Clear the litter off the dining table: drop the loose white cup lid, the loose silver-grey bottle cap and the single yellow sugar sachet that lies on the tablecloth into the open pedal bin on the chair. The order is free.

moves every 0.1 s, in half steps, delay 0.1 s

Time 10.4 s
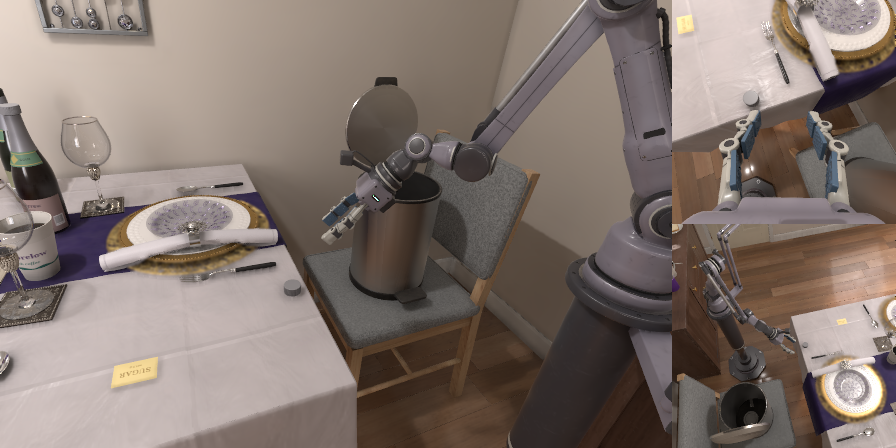C530 R499600415434575498497500600062

R452536439498482501500
R466532456500488500500
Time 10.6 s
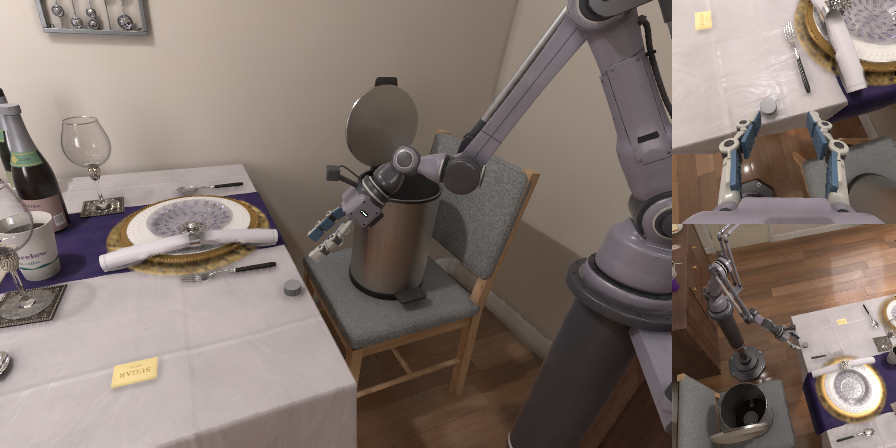C530 R493604407434575492488500599062

R482518476500494500500
hold
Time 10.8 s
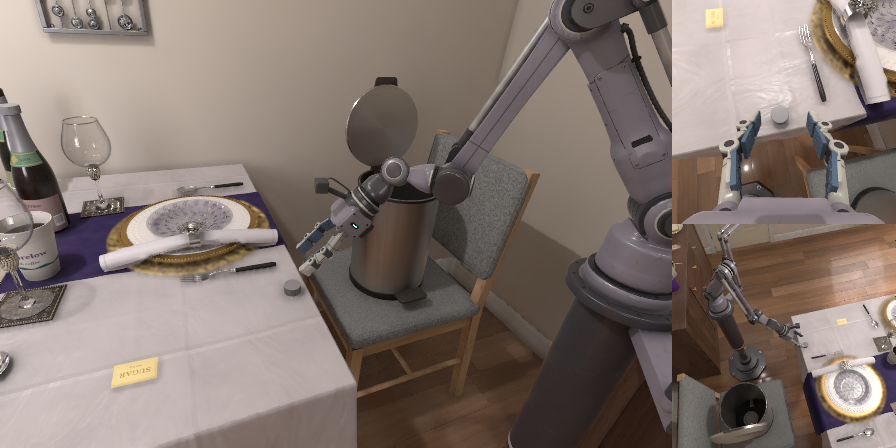C530 R489608401435575489483500599062

hold
R501500502
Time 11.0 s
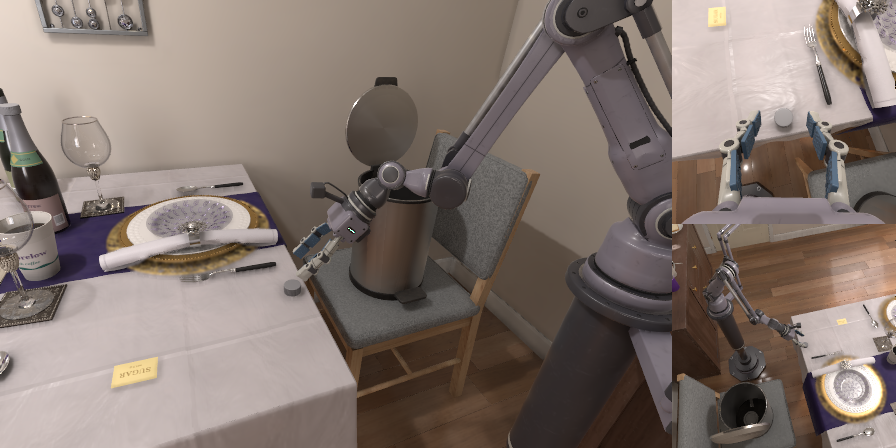C530 R488609400435575489483500598062

hold
hold
R491526498
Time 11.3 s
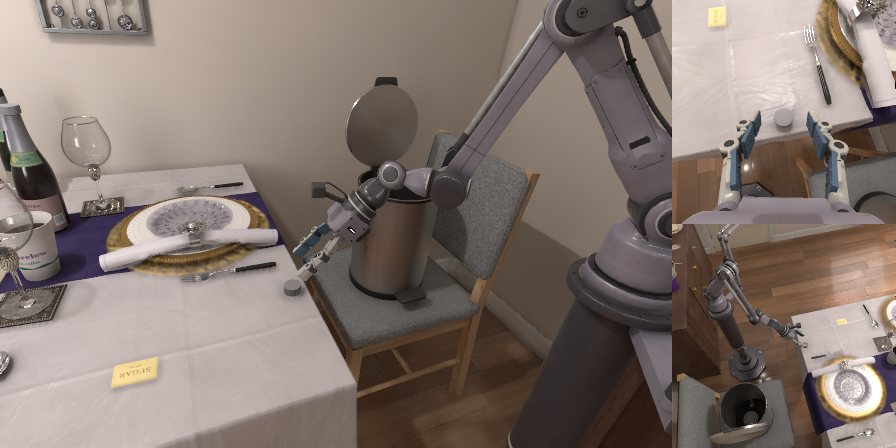C530 R488609401435575489482500598062

R484552496
R484556496
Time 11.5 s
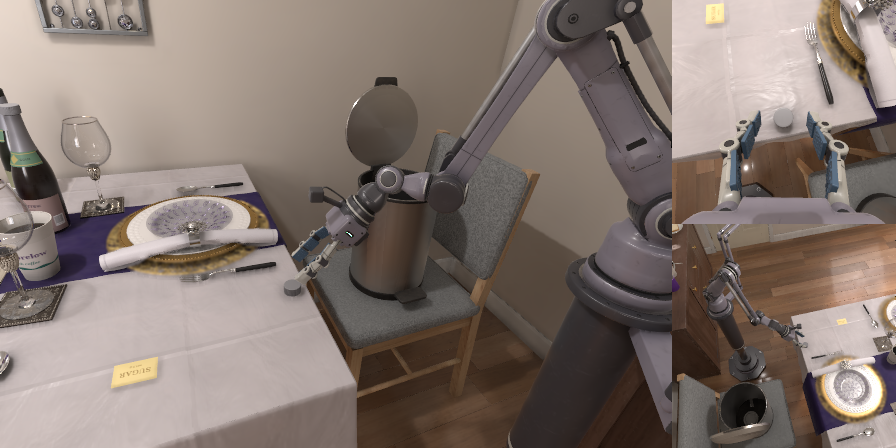C530 R487613400435575488483500598062

R489544497
R494528500
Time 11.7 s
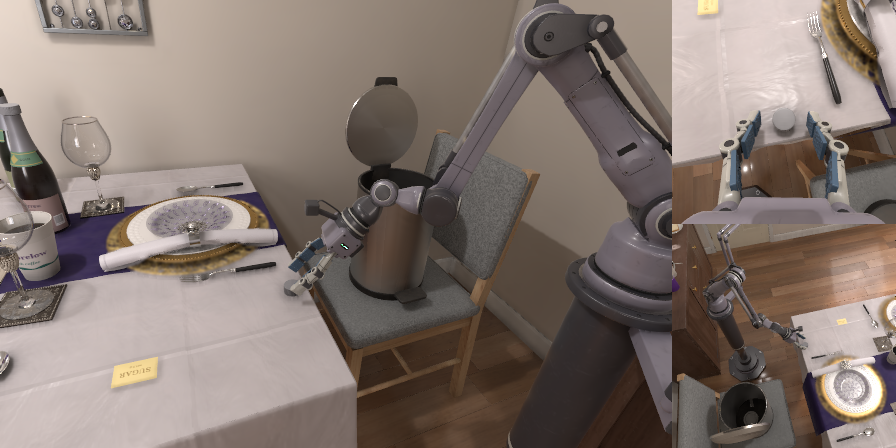C530 R485618400434575488483500598062

R496514501499500498465
R498504501
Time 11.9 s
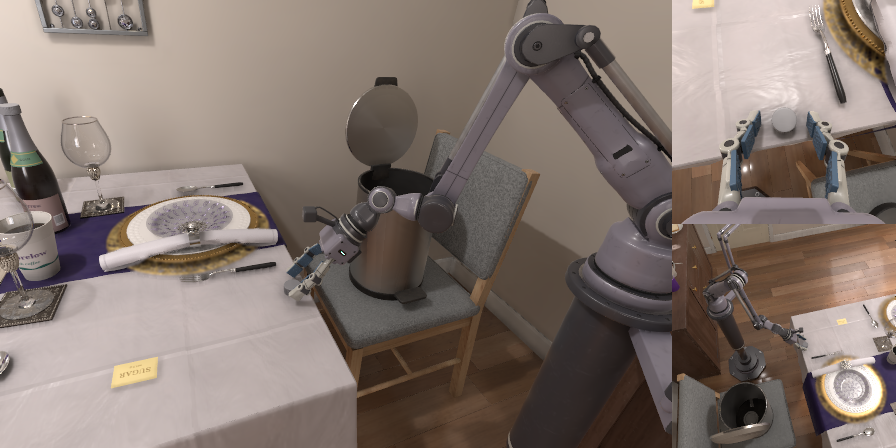C530 R484621400435575488482500598062

R498498499
hold
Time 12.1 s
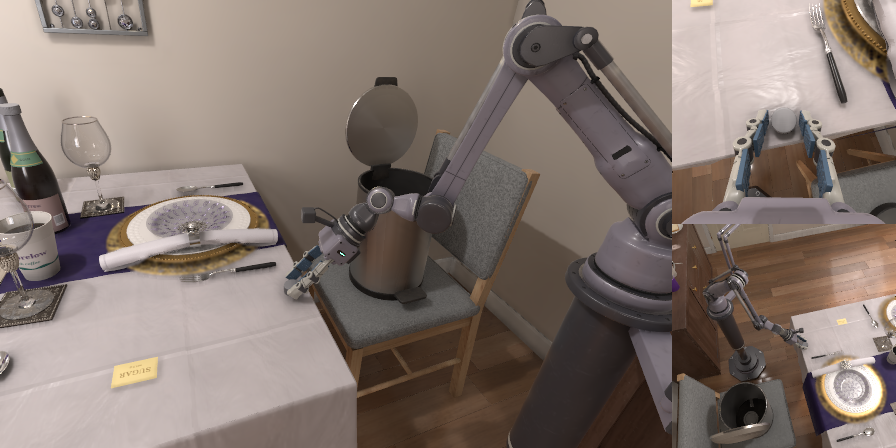C530 R484621400435575488483500598034

hold
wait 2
R500500500500500500490
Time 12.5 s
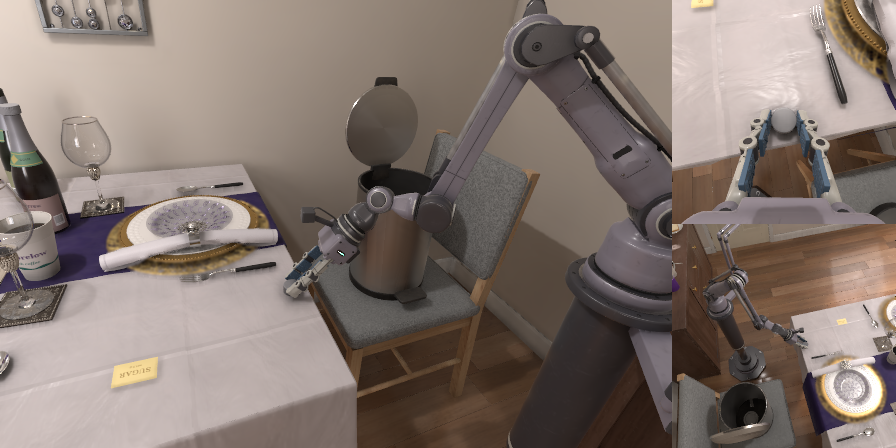C530 R484621400435575488482500598034

hold
hold
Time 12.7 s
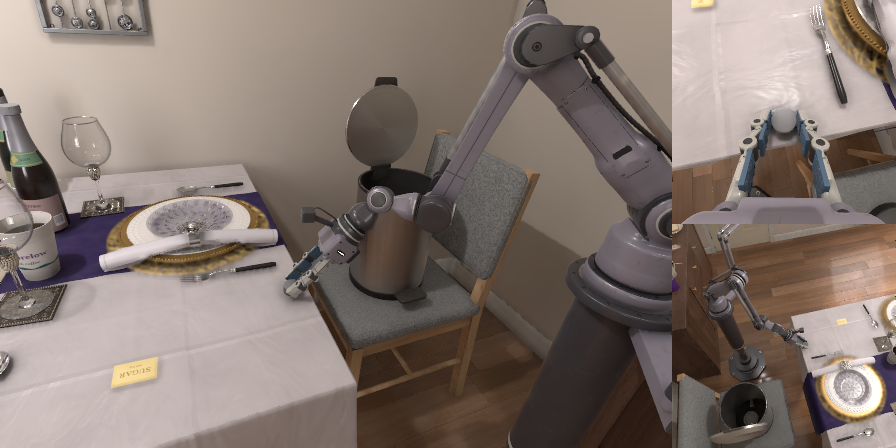C530 R484621400435575488482500598033

R500472500
R500442500
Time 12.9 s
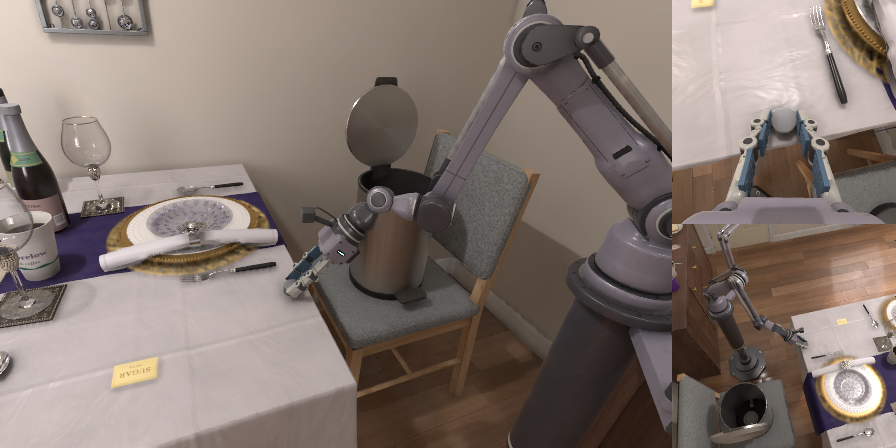C530 R484621400435575488482500598033

R500424500
R498418501
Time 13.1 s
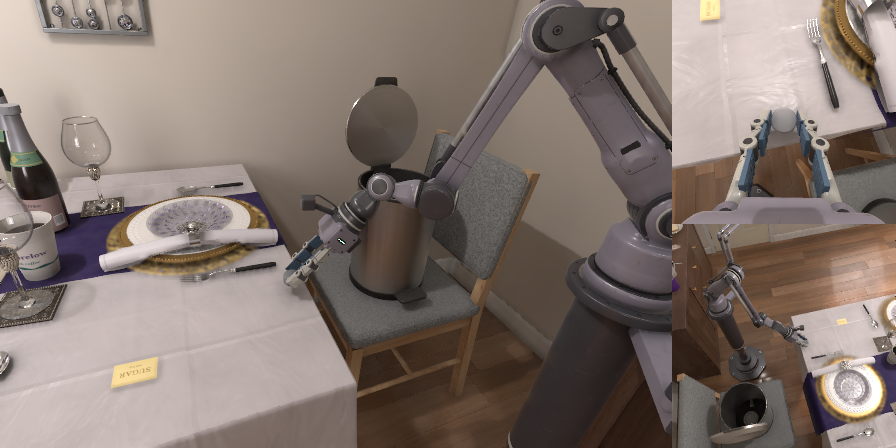C530 R484613400436576488482500598033

R500420500
R500430500
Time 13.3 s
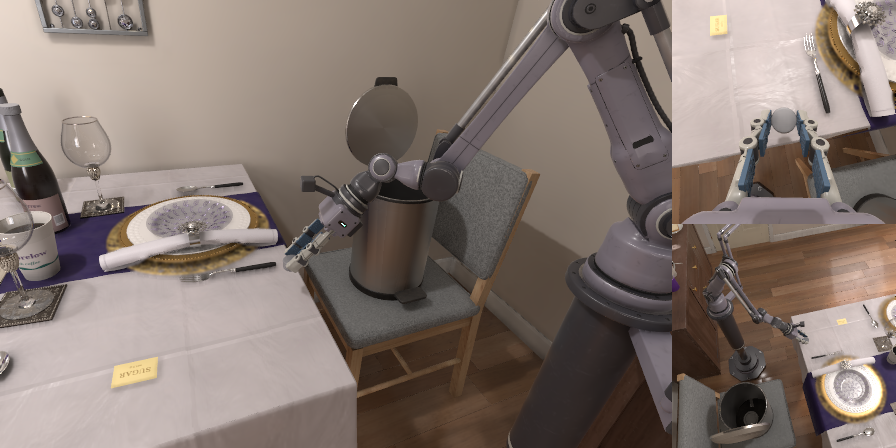C530 R484603400436576488482500598033

R500458500
hold
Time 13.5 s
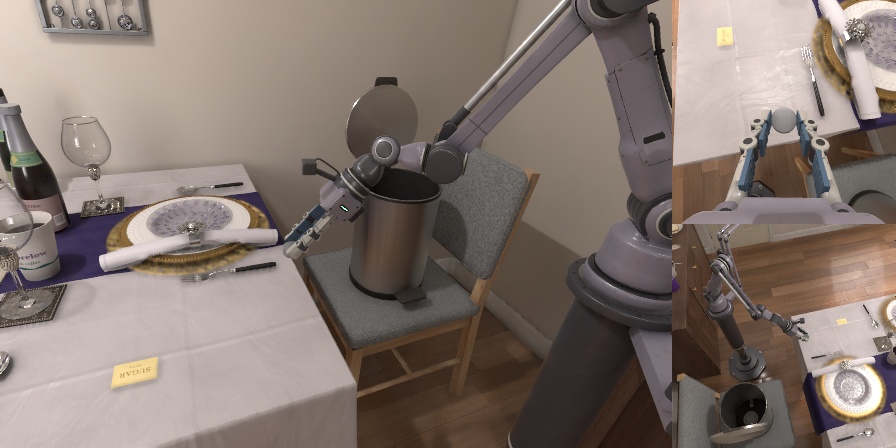C530 R484597400436576488482500598033

hold
hold
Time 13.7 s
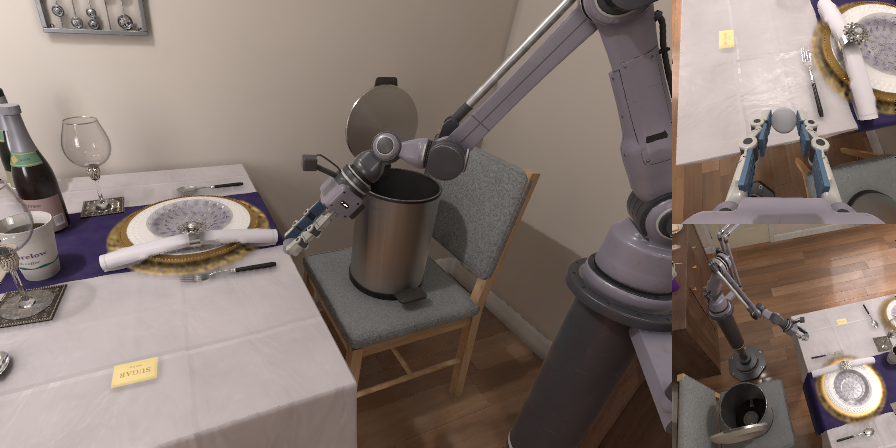C530 R484596400435575488482500598033

hold
R519498530500506500500
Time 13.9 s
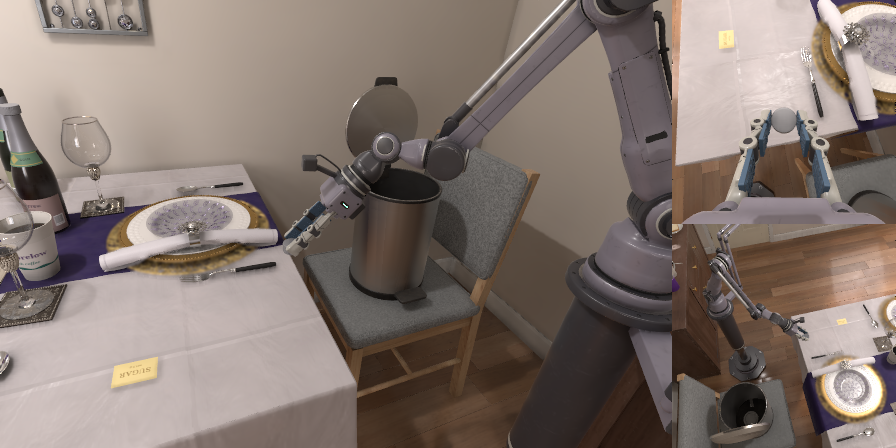C530 R484596400435575488482500598033

R542496562500514500500
R556494581501520502500
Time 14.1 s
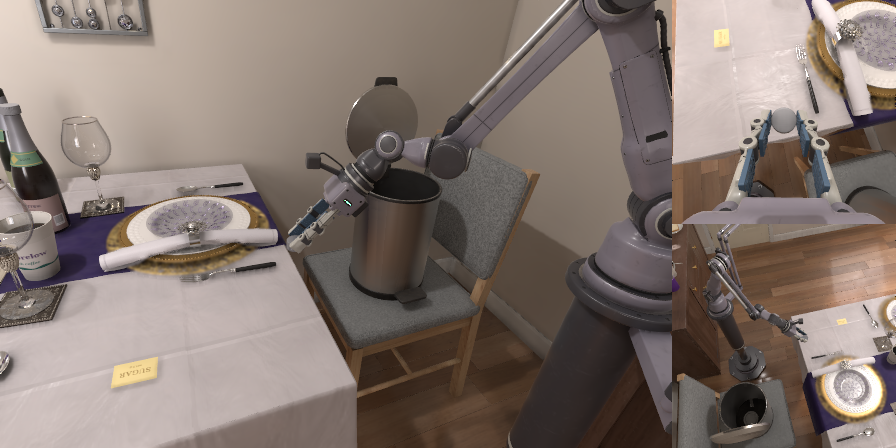C530 R487596404435575490486500599033

R560496588501524502500
R563496590500524500500
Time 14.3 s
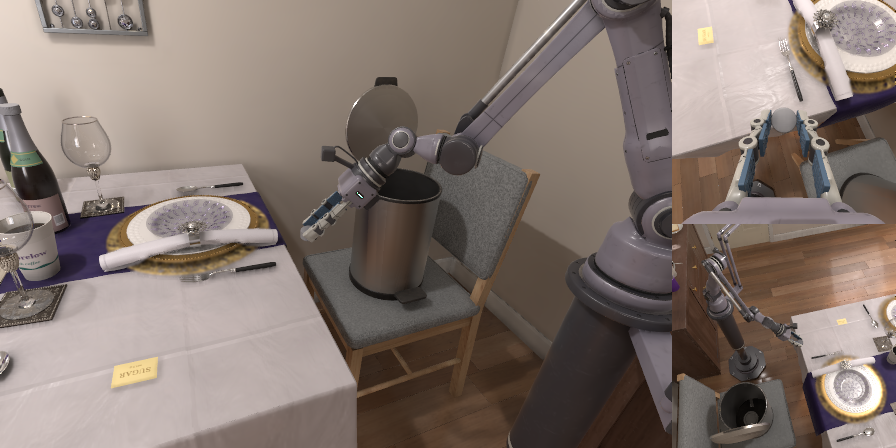C530 R493595413433574496494500600033

R563496592500526500500
R563496592500526500500
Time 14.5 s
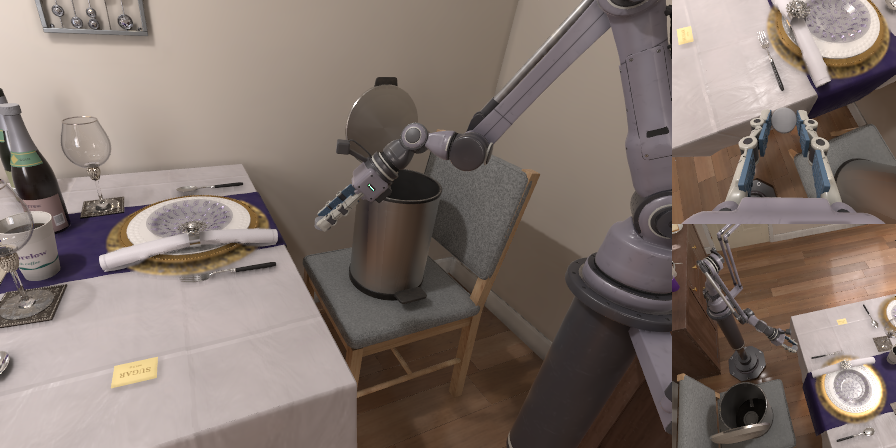C530 R500595423433574501503501600033

R563496592502526499500
R563496592502528499500
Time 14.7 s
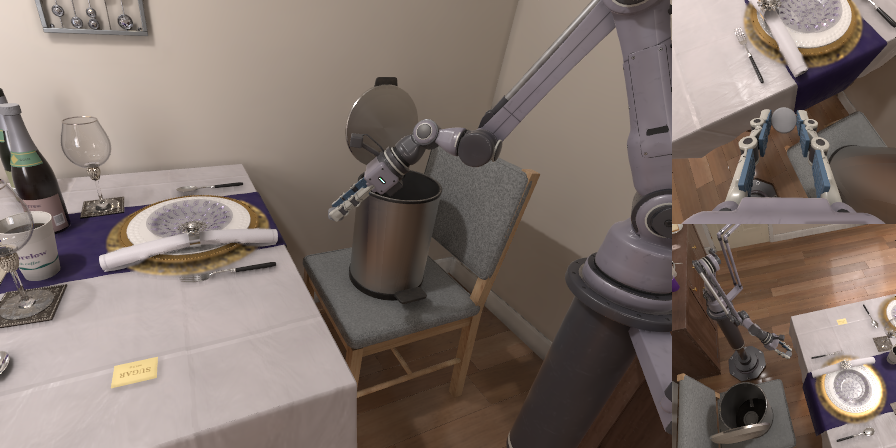C530 R507594434433574508513501599033

R563496592500528500500
R563498592500526500500
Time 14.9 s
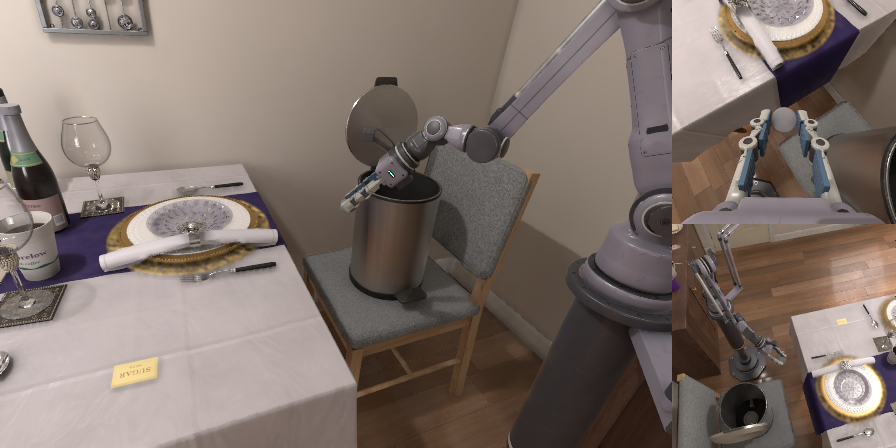C530 R512594441434574514520500598033

R563498592502526499500
R563498592502528499500
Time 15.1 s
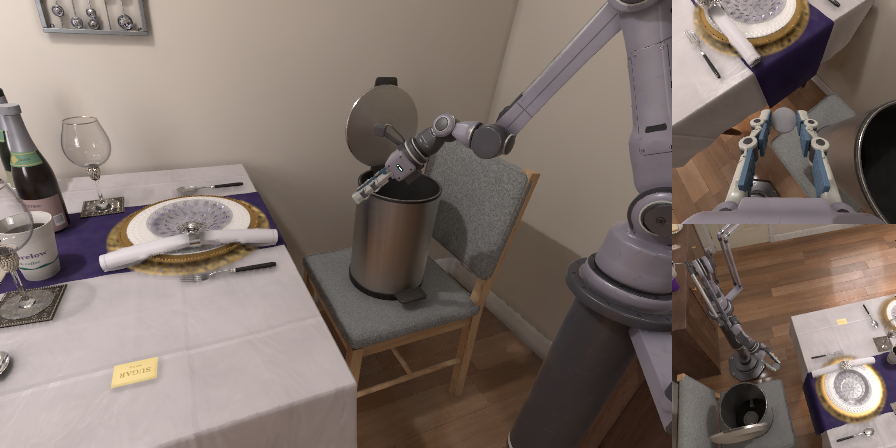C530 R521594454436574521532501595033

R563500592500526500500
R563502590501526502500
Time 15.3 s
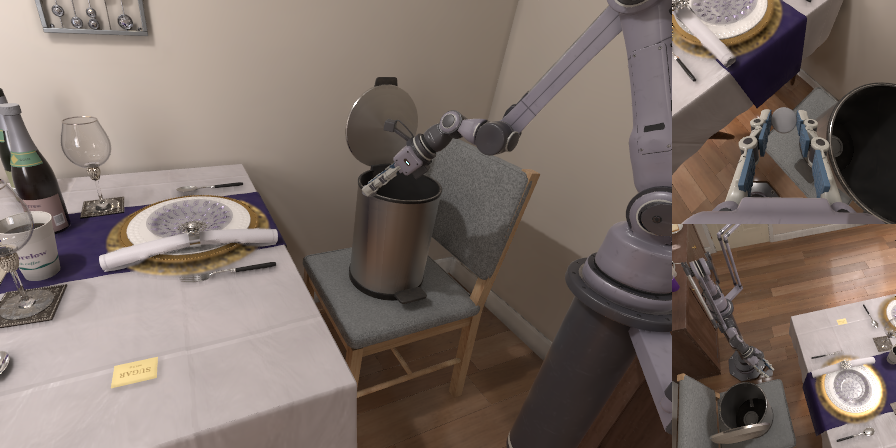C530 R526593461438574526540500592033

R565502589502526501500
R565504591502524499500
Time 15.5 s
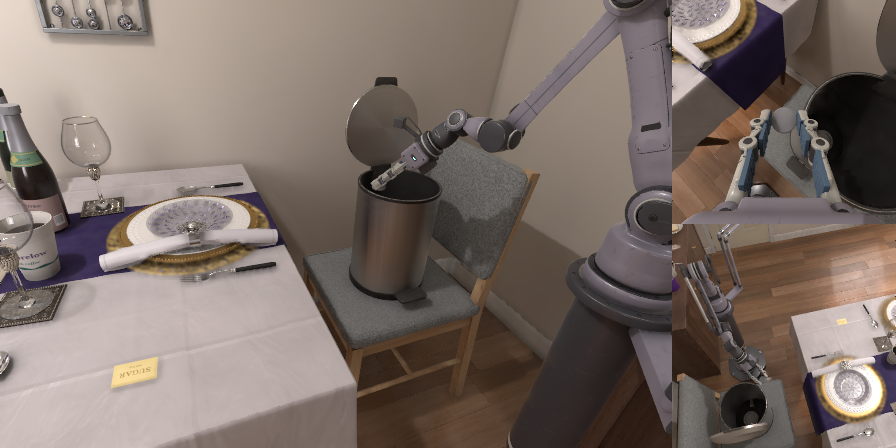C530 R534594474441573534550501586033

R563506592500524500500
R562514588500522500500
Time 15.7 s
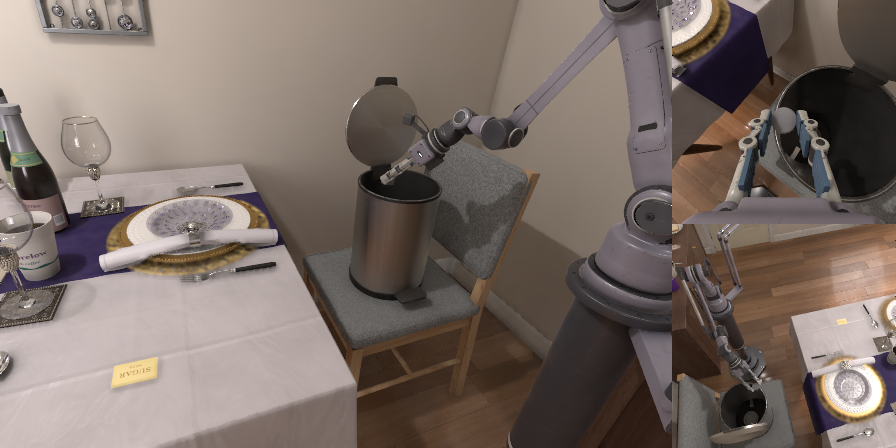C530 R541594484444573539558501582033

R560522582502520499500
R547530565502516499500
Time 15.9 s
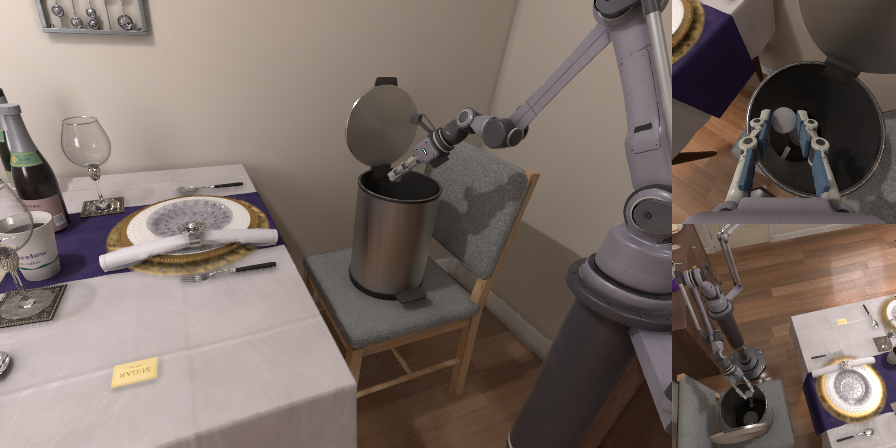C530 R546595491447573542563501578033

R532536545500512500528
R515526523
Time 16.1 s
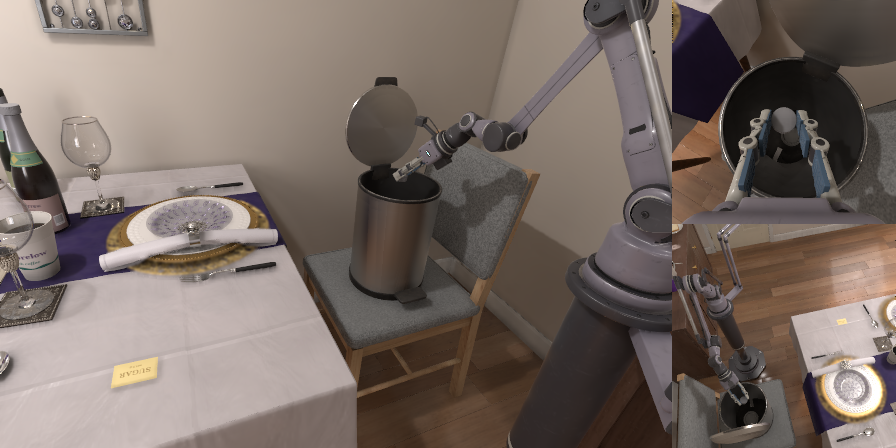C530 R552599500450573546568501573033

hold
hold
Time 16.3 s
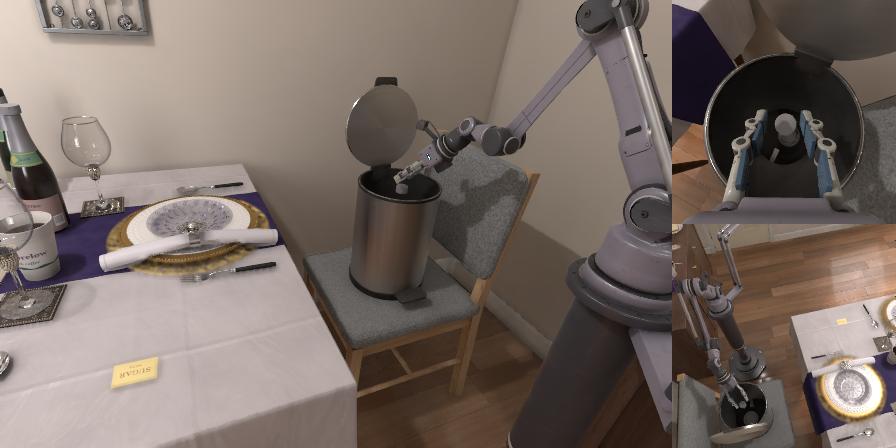C530 R554602502450573547569501572055

R499500498
hold
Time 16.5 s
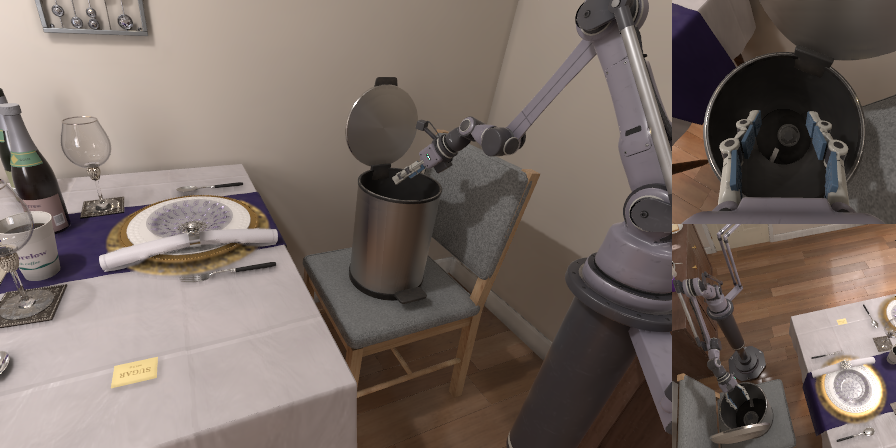C530 R554602502450573547569501572061

hold
R480482477499496498500
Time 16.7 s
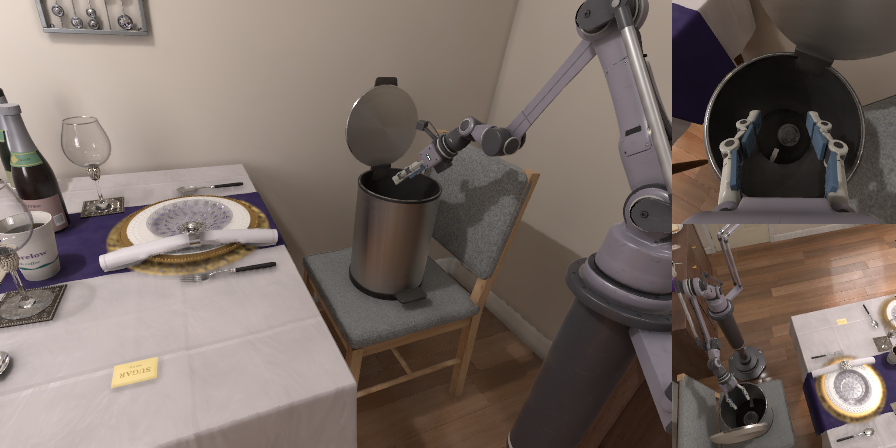C530 R554602502450573547569501572061

R460466451499490498500
R444464433500484500500
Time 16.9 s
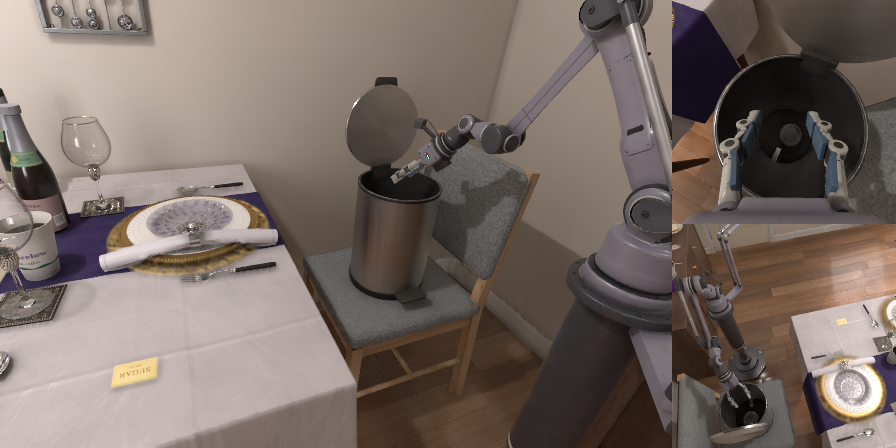C530 R551599498450574546568500574061

R436470421501482502500
R432476414500480500500
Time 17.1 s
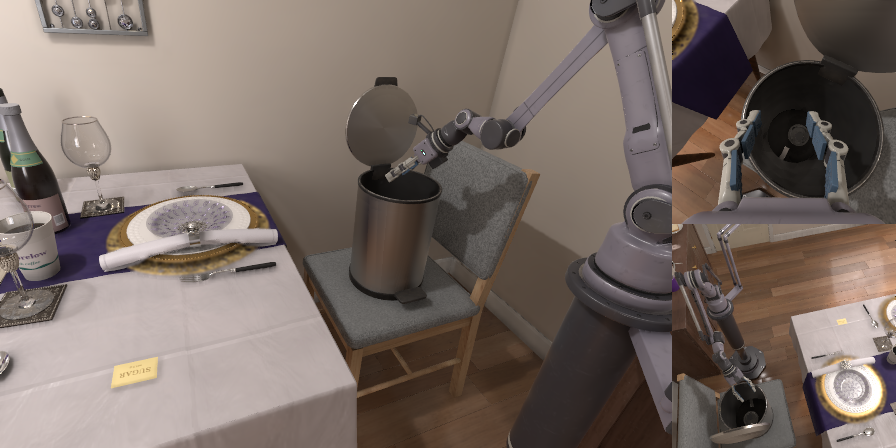C530 R545595490447574542563500578061

R430480413500480500500
R430486415500478500500
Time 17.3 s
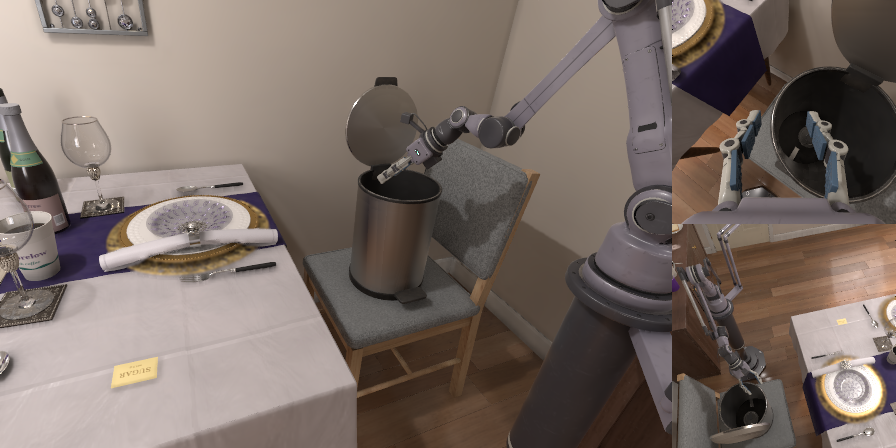C530 R537593481444574539557500582061

R430490415500478500500
R430494413498478501500
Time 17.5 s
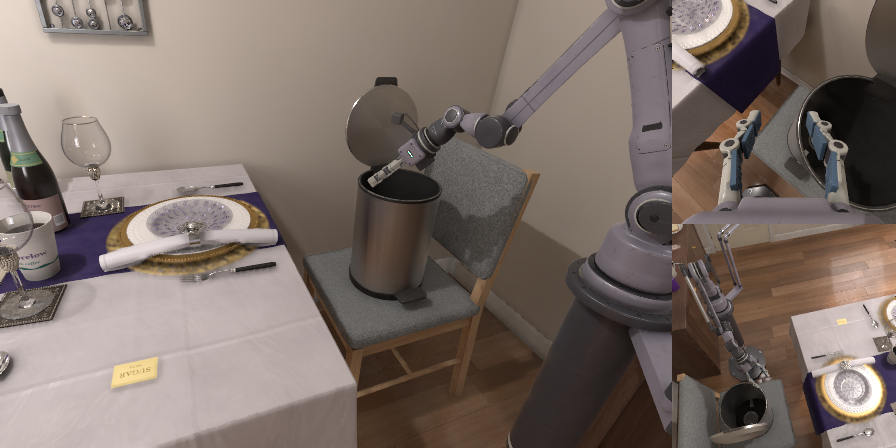C530 R532592474442574535552500585061

R429494411498478501500
R430496413500476500500
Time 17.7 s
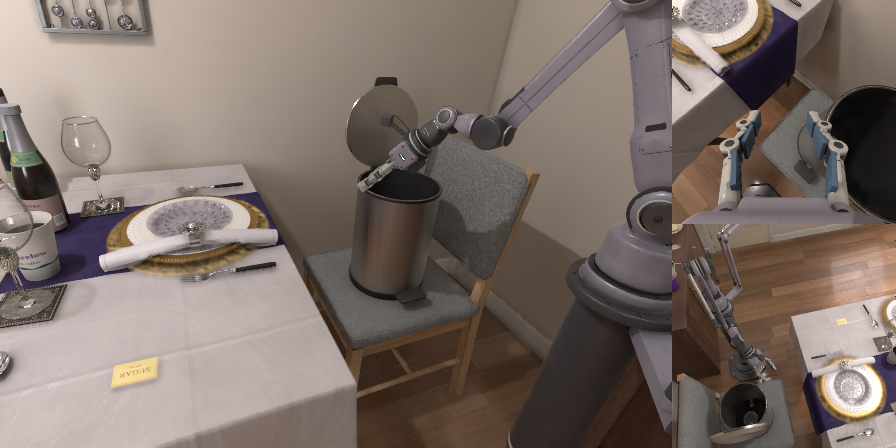C530 R522591462439574529543500590061

R430500413500476500500
R430502413498478501500
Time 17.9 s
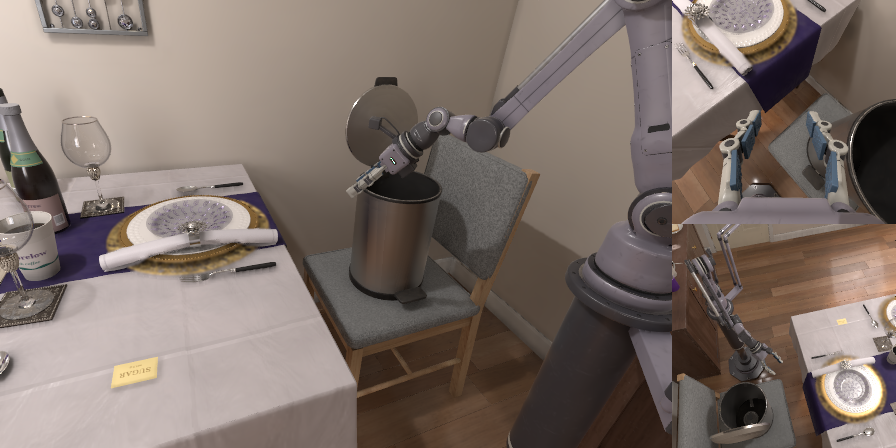C530 R515591452437574524535499594061

R429502411498478501500
R429502411500478500500
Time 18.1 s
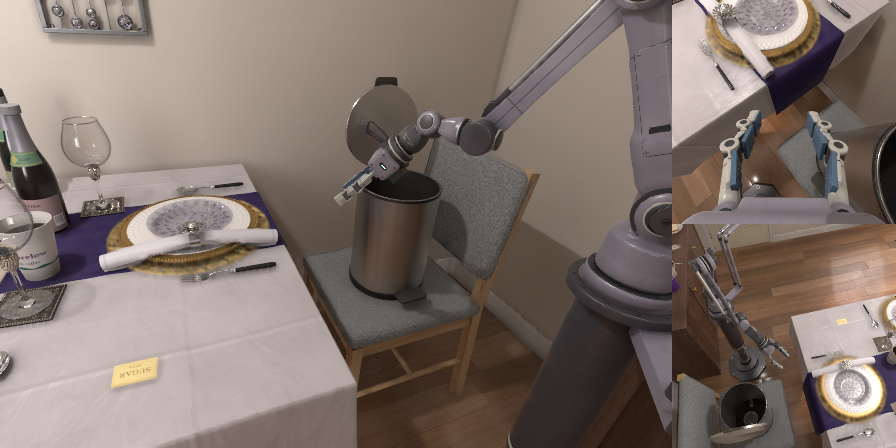C530 R509591445436574520529500596061

R430504413500478500500
R430506413498478501500
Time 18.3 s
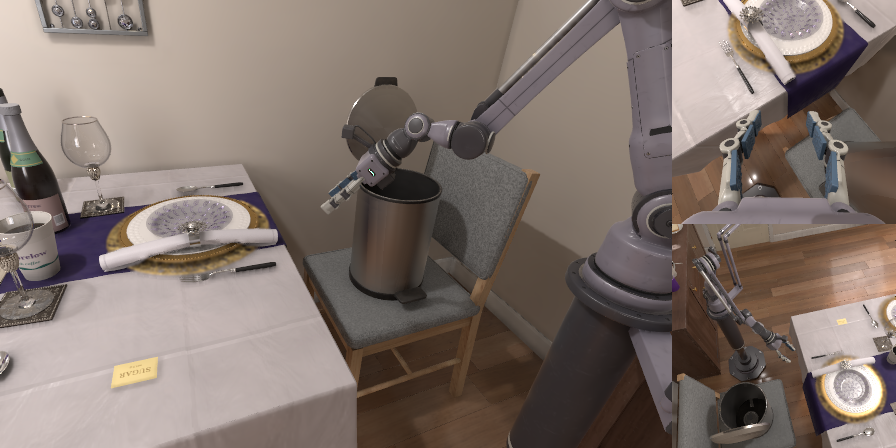C530 R499591432434574513519499598061

R431508412498478501500
R431508412500480500500
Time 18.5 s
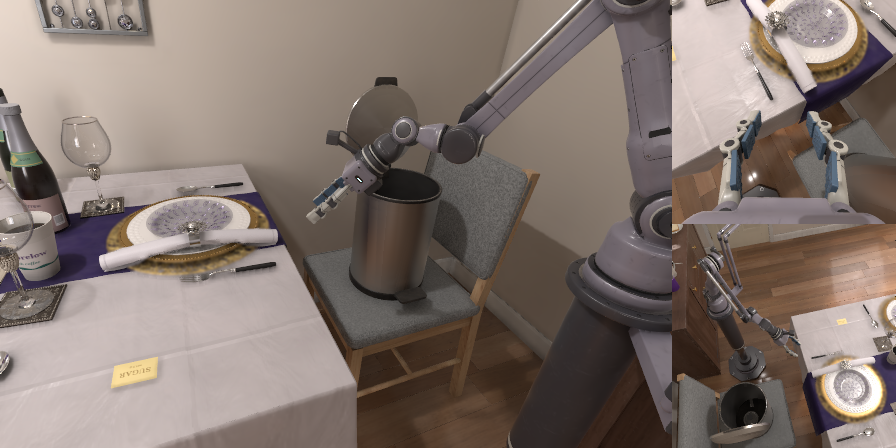C530 R494592425434574509513500599061

R430510413500480500500
R430512413500480500500
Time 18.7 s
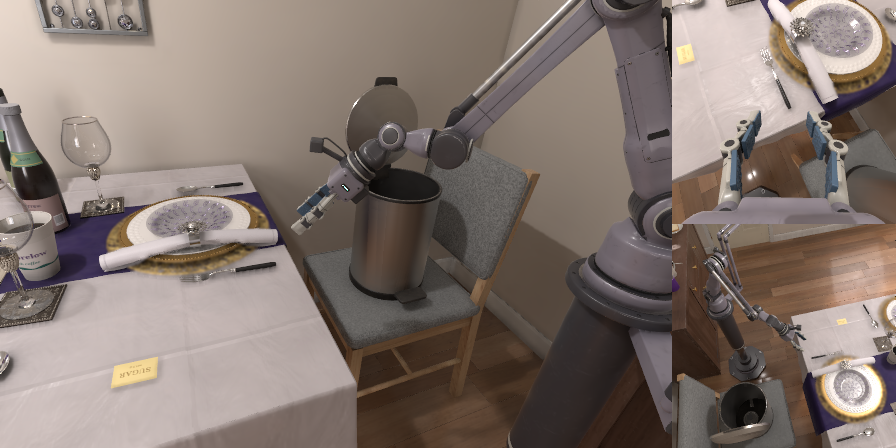C530 R484593413433575503504500600061

R432512414500482500500
R432512414498482501500
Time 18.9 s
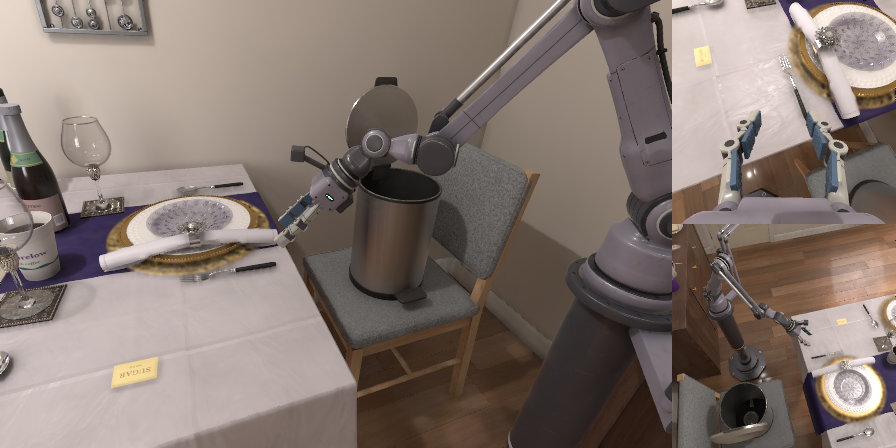C530 R477594403434575498496499600061

R430514413498482501500
R432516414500484500500
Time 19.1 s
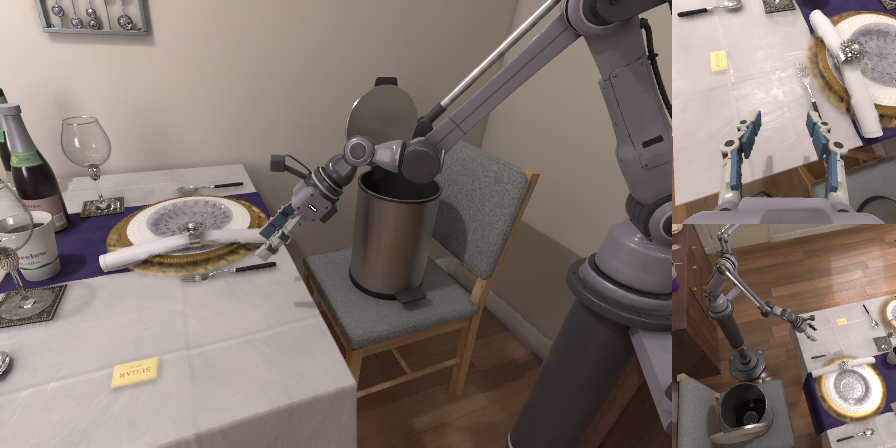C530 R469596394434575493490500599061

R430518415500486500500
R431520417500486500500
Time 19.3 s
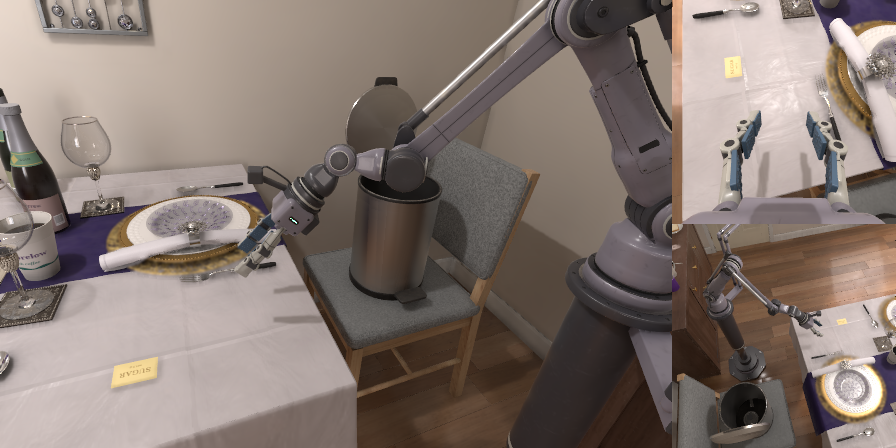C530 R462598384435575490484500599061

R431520417500486500500
R433524416498486501500
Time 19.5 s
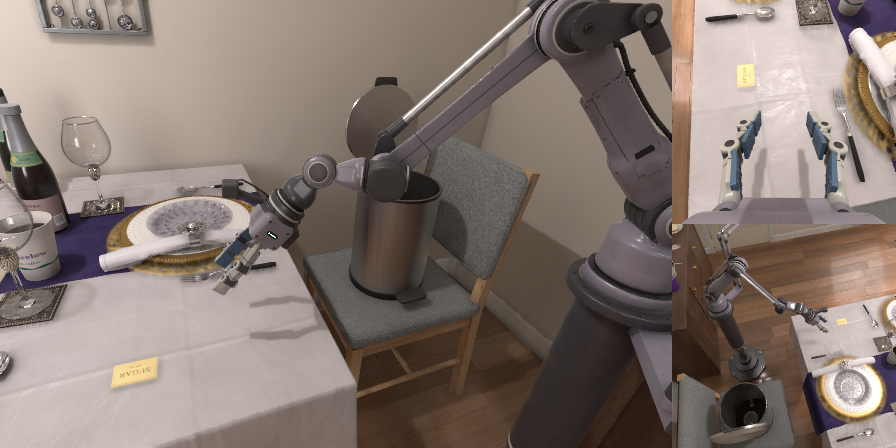C530 R454600375436575486479500598061

R433526416498486501500
R432528420500488500500
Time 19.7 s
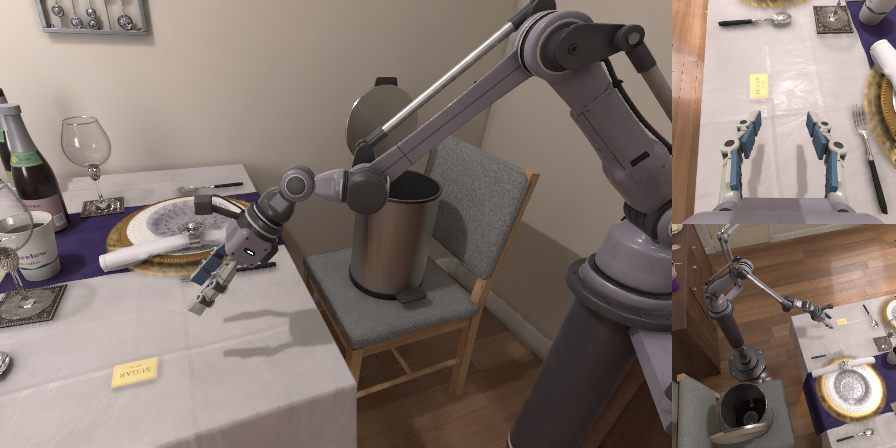C530 R447603366436575483474500597061

R436532426501488502500
R448530440501490502500
